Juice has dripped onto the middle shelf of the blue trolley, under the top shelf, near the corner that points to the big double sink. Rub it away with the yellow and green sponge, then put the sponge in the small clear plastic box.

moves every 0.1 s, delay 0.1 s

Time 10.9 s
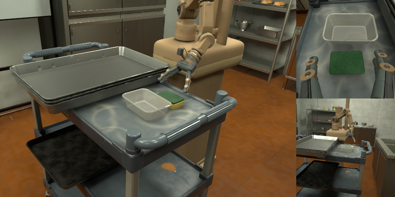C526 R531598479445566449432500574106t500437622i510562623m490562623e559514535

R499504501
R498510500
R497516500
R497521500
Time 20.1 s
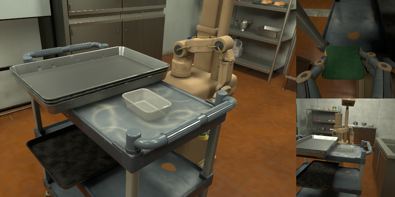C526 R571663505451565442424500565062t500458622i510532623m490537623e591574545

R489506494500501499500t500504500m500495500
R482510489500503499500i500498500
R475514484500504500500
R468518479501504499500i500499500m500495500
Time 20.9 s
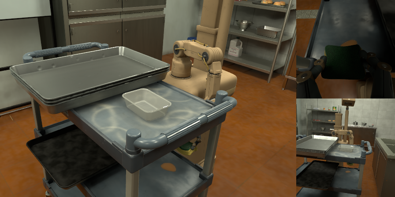C526 R550674490447567448430500571064t500456622i510533623m490537623e577584533

R466520481500501500500t500510499i500494499m500491499
R473521484t500512499i500493499m500490499
R479523488t500510500i500495499m500492499
R487523493t500506501i500498500m500494500
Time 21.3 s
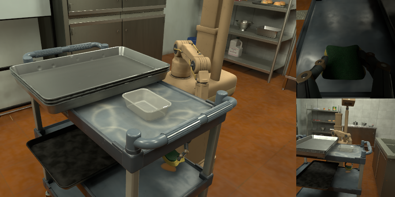C526 R537684482446567449431500573058t500460622i510530623m490535623e565594528

R493521496t500504500
R497517498500500499500t500503500m500495500
R498512500t500503500i500499500m500495500
R499508500m500495500
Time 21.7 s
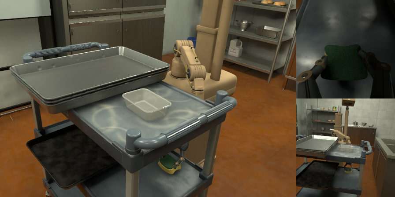C526 R535692480446567449431500573061t500459622i510531623m490536623e562604529

R499506500i500498500
Rt500505500m500495500
hold
Rt500507500i500495499m500494499
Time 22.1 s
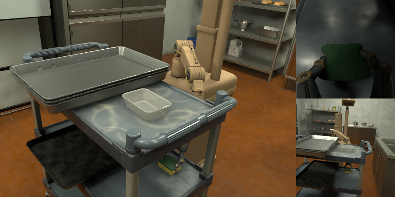C526 R535694480446567449431500573064t500457622i510534623m490536623e561606529

Rt500509500i500494499m500493499
R500501499t500511500i500493499m500492499
R504501493
R509502488t500508500i500495500m500494500
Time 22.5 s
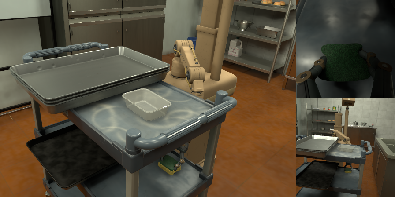C526 R535694479446567449431500573062t500458622i510533623m490536623e561606529

R509502494t500506500i500496500
R504501505t500504500m500494500
R493501517i500496500m500494500
R484501523501500500500
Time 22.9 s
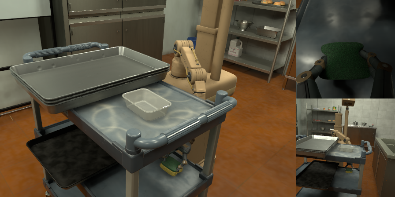C526 R537694479446567449431500572063t500458622i510534623m490536623e563608530

R480500518
R481500508500500500500t500506501m500496500
R493501491
R507501477
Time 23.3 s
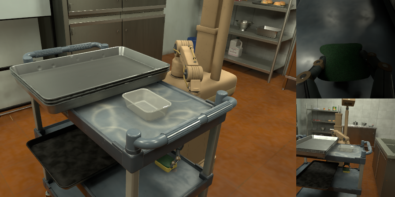C526 R530694483447567449431500572065t500456622i510534623m490536623e559605528

R520501473t500509501i500495500m500494500
R526501477t500512500i500492499m500490499
R519500495t500514500i500489499m500487499
R506500513t500514499
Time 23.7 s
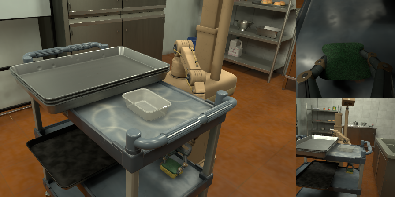C526 R539694474446567449431500573062t500459622i510534623m490537623e563611531

R489501526t500511499i500491499m500489499
R476501532t500508499i500494499m500493499
R474501523t500506500i500497500m500496500
R479501508t500505500m500497500
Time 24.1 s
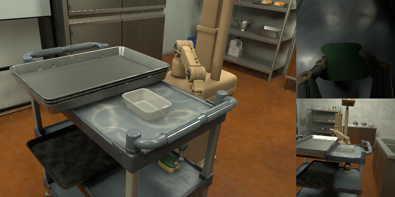C526 R533694484447567448431500572057t500460622i510530623m490532623e561605529

R493501488t500505500i500498500m500498500
R509501473i500498500
R522501471t500505501m500496500
R527500477i500497500
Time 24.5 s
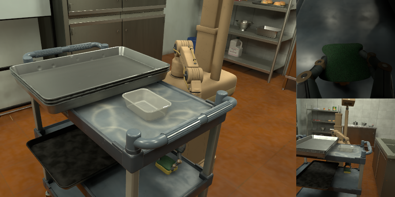C526 R533694478446567449431500573062t500459622i510533623m490536623e559607529

R519500495i500496500
R506501513t500507500i500494500m500492500
R489501526t500511499i500491499m500489499
R476501532t500514499i500489499m500489499
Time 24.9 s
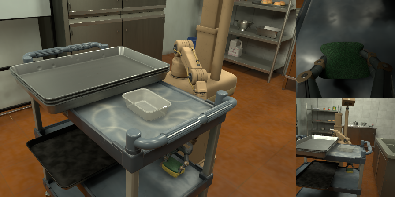C526 R539694478446567449431500572063t500457622i510534623m490536624e564609530

R473501523t500513500i500491499m500491499
R479501508t500509500i500495499m500494499
R494501489t500507500m500496499
R507500475t500506500i500498500m500497500
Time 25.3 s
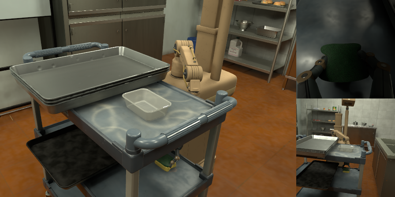C526 R530694484447567449431500572058t500459622i510530623m490532623e558605528

R509496481t500505500i500498500m500497500
R506491494t500504500
R505483502i500497500
R508476505t500504500
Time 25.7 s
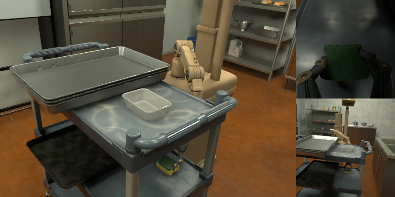C526 R533691478446567449431500572061t500459622i510532623m490536623e560605529

R514472510m500495500
R521472514
R528475518500500501500i500498500
R534479522500499501500t500504500
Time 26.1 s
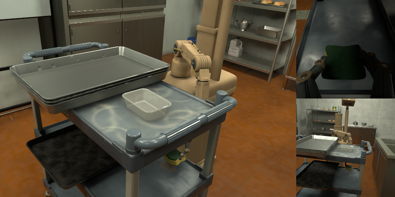C526 R541679483447567449431500572062t500458622i510532623m490537624e565592528

R537481524499498501500
R538481525499498501500
R537480525500497500500
R535480524500496500500
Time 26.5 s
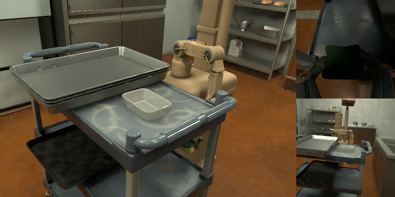C526 R557671494447566446428500570062t500458622i510532623m490537624e579583534

R530482522500496500500
R524484518500496500500
R517489512500497500500
R510493508
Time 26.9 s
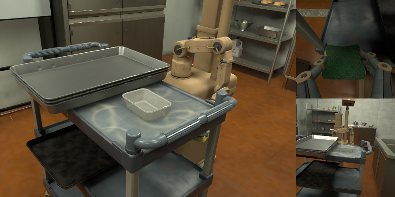C526 R569663503451565442424500565062t500458622i510532623m490537624e589574543

R504497504
R500499501500500500500
R499500500
hold
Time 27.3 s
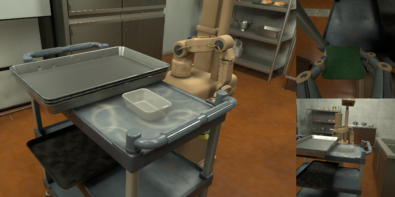C526 R571662505451565442424500565062t500458622i510532623m490537624e591573546

R499499500
R499494500
R499487500
R499475500
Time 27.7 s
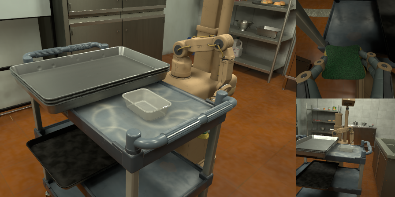C526 R572660505451565442424500565062t500458622i510532623m490537624e590572546

R499464500
R499455500
R498449500
R498446500
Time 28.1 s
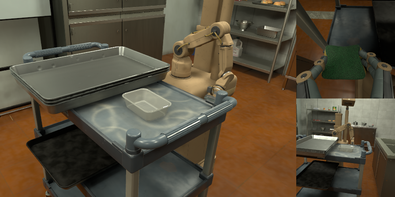C526 R572643505451565442424500565062t500458622i510532623m490537624e586559551

R499446500
R499446500500500501500
R499445500
R498445500
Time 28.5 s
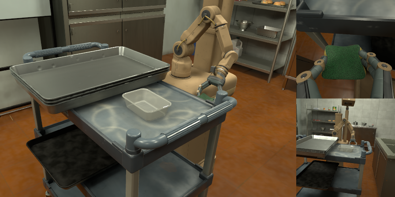C526 R572619505451566442423500564062t500458622i510532623m490537624e575544561

R497447499
R492452495499501501500
R486459491499502501500
R476471485500503501500
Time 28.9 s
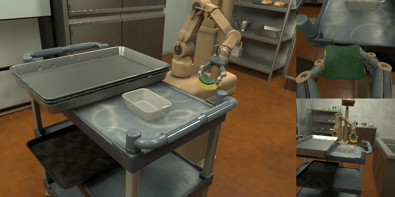C526 R570598504451565442424500565062t500458622i510532623m490537624e565537571

R467481479500504501500
R460489475499504501500
R455494472499504501500
R452497471499504501500
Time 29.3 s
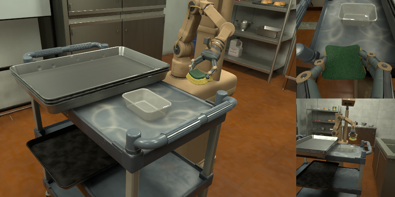C526 R555590494447565445428499569062t500458622i510532623m490537624e561536570

R452497472499504501500
R453497472498504501500
R452498472498503501500
R453499473499503501500
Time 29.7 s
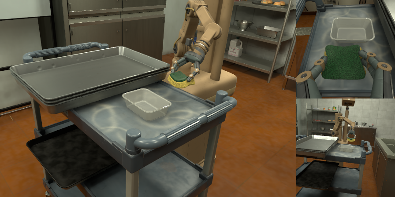C526 R535589481444564448432500573062t500458622i510532623m490537624e557539562

R455500473
R457502474499501501500
R459504476
R464505479
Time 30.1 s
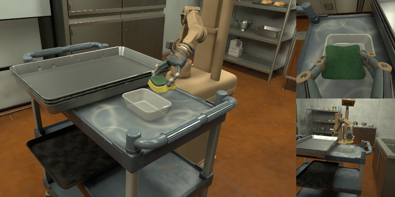C526 R517589468442564449434499575062t500458622i510532623m490537624e552544551

R471505483
R479504488
R487503493
R493501497
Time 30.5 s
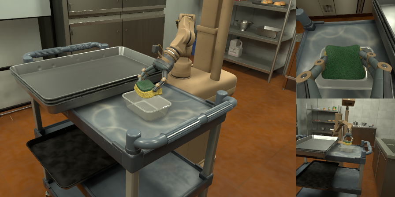C526 R506591462442564449434499575062t500458622i510532623m490537624e546551544

hold
hold
R500500500
hold
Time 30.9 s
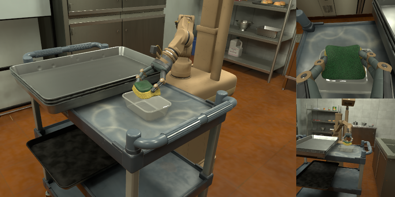C526 R505591461442563449434500575062t500458622i510532623m490537624e546552543

R499501501
R499504501
R500507501500501499500
R500514501
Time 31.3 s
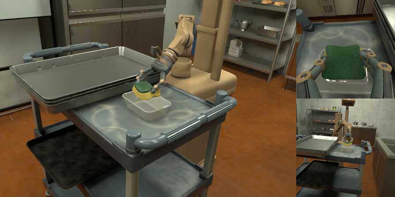C526 R505593461442563449434500575062t500458622i510532623m490537624e546552543

R500521501500501500500
R501525502500502500500
R501526502
R500522501500501499500
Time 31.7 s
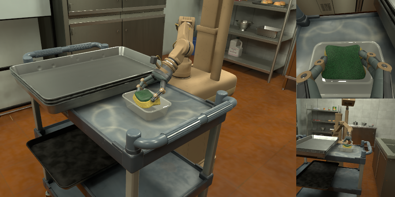C526 R506602461441564451436500577062t500458622i510532623m490537624e546553541

R500517501
R500510501
R499505501
hold
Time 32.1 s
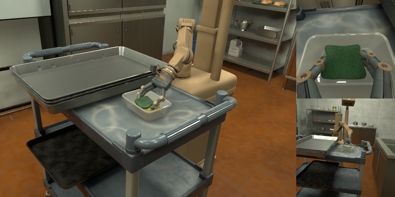C526 R506608461441564451436500577063t500458622i510532623m490537624e546555540

R499501501
hold
hold
hold
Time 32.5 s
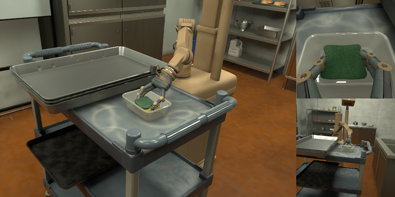C526 R506609461441564451436500577063t500457622i510532623m490537624e546555540

hold
Rt500499502i500505501m500502501
Rt500490502i500518502m500514501
Rt500482500i500525500m500521500
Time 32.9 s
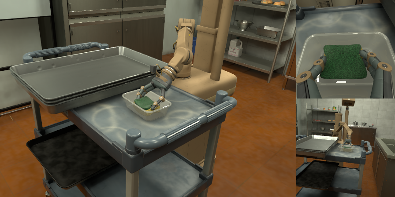C526 R506609461441564451436500577069t500454622i510536624m490539624e546555540

Ri500521499m500519499
Rt500489498i500516497m500516497
Rt500496499i500507498m500507498
Rt500499500i500502499m500501499
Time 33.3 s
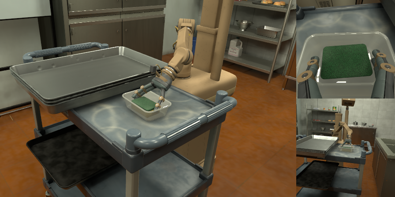C526 R506609461441564451436500577106t500438622i510560623m490562623e546555540

hold
hold
Rt500501500
R500497501
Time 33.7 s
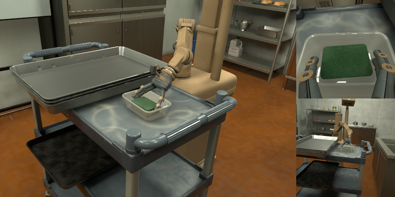C526 R506609461441564451436500577106t500438622i510561623m490561623e546555540

R500493502
R501486503
R502480504
R505474506
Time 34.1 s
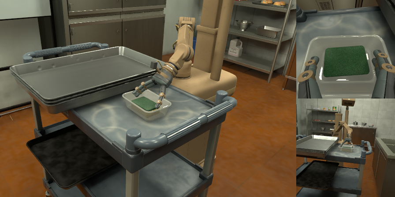C526 R507604462441564451436500577106t500439622i510561623m490561623e546554541

R509470508
R513468511
R516468513
R515472513
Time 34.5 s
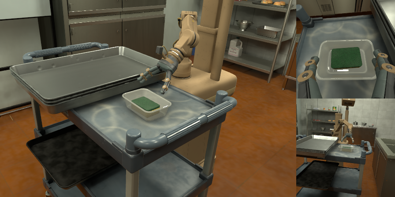C526 R511591466441564451436500577106t500439622i510561623m490561623e548548546

R513477512
R510485509
R506491506
R502496503
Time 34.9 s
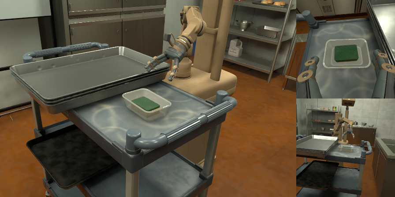C526 R517582471441564451436500577106t500439622i510561623m490561623e551544552

hold
R499500500
hold
hold
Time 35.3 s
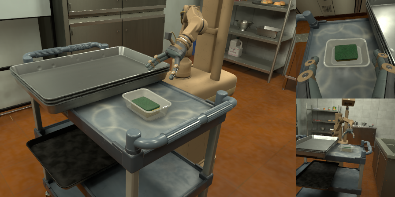C526 R517581471441564451436500577106t500439622i510561623m490561623e551543553

hold
hold
hold
hold
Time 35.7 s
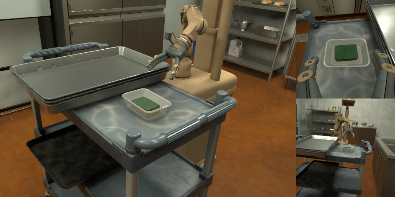C526 R517581471441564451436500577106t500439622i510561623m490561623e551543553

hold
hold
hold
hold
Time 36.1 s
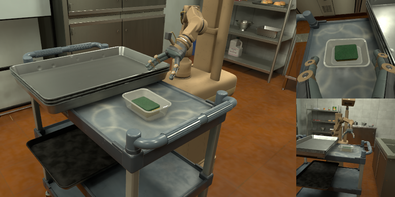C526 R517581471441564451436500577106t500439622i510561623m490561623e551543553

hold
hold
hold
hold
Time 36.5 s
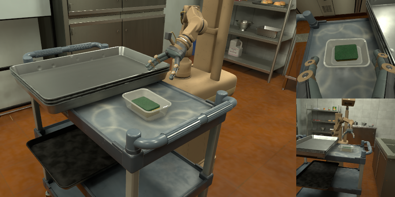C526 R517581471441564451436500577106t500439622i510561623m490561623e551543553

done
